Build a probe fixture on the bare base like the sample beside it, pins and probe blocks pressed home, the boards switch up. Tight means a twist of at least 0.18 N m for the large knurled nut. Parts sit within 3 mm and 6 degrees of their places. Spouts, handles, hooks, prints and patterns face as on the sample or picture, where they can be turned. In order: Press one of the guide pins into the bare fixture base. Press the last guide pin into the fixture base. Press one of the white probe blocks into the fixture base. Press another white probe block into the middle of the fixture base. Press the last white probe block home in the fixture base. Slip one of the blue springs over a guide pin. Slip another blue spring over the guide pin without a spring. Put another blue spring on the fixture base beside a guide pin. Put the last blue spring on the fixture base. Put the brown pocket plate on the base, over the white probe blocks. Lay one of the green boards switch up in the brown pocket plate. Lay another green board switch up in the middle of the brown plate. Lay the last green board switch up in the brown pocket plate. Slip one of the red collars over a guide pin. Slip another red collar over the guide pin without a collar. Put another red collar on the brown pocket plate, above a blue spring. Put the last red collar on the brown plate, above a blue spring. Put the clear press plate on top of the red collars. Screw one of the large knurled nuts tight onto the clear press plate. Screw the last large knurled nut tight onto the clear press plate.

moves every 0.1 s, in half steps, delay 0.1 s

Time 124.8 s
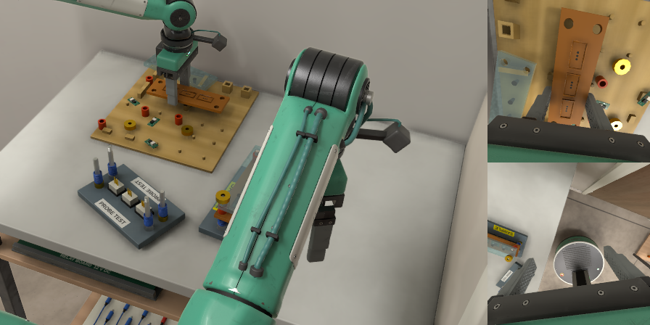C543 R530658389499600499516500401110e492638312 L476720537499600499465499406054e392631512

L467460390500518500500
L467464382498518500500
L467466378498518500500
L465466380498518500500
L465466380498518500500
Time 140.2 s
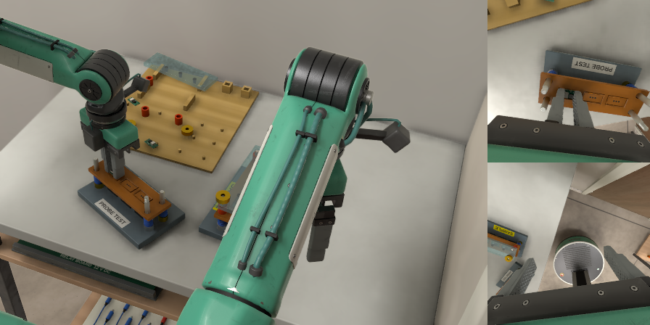C543 R530658389499600499516500401110e492638312 L451714467499600499572500431015e363644494

hold
hold
hold
L498500498
L498498498500500500507
hold
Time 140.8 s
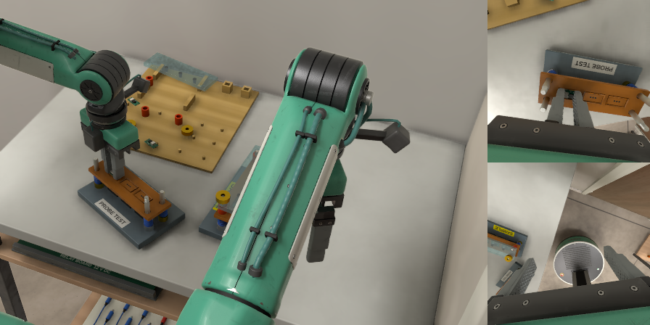C543 R530658388499600499516500401110e492638312 L451714467499600499572500430015e363644494

hold
hold
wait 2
L500474498500498500500
L500450500500496500500
L502434508500492500500
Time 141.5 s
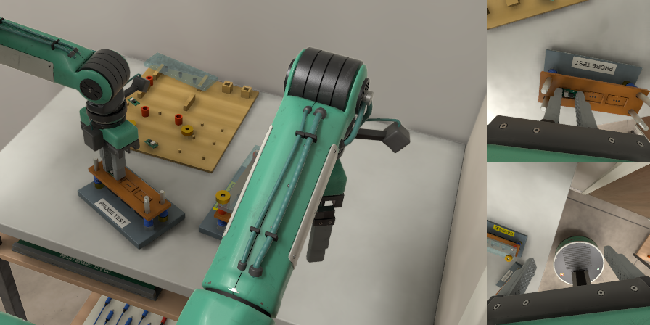C543 R530658389499600499516500401110e492638312 L451714467499600499572500431022e363643495

L503432516500486500500
L508454526500468500500
L510486531500446500500
L514510539500436500500
L515518547502436500500
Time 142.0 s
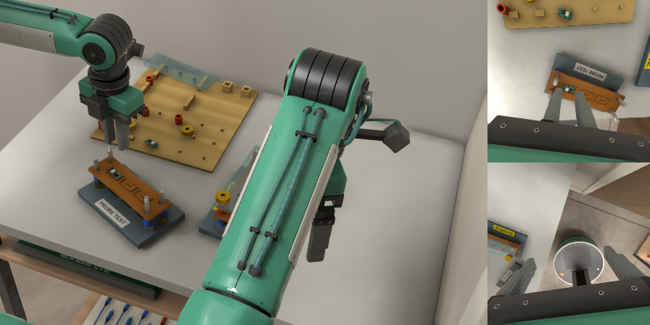C543 R530658389499600499516500401110e492638312 L453700472500600498587499451022e362643495

L517522551502436500500
L517526553502434500500
L517526553502434500500
L517524551502434500500e526534470
L517522549502436500500e531530474
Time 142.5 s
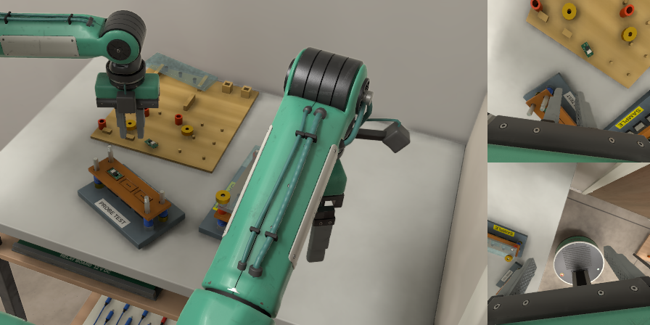C543 R530658388499600499516500401110e492638312 L457706485500600499600500504022e365652485

L517524547502436500500
L515522543502436500500
L512522535502440500500
L508524530502458500500
L505526522500476500500
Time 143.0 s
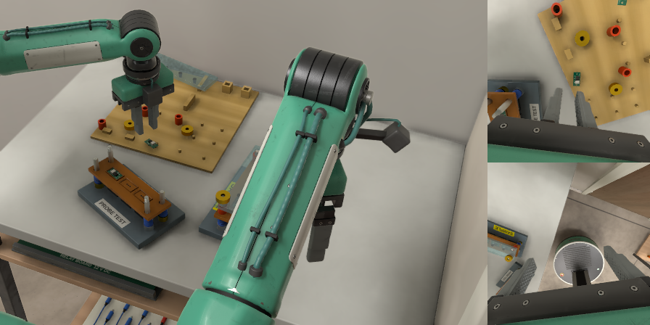C543 R530658389499600499516500401110e492638312 L463713499499600499577501564022e372661476

L503518512500490500500
hold
hold
hold
hold
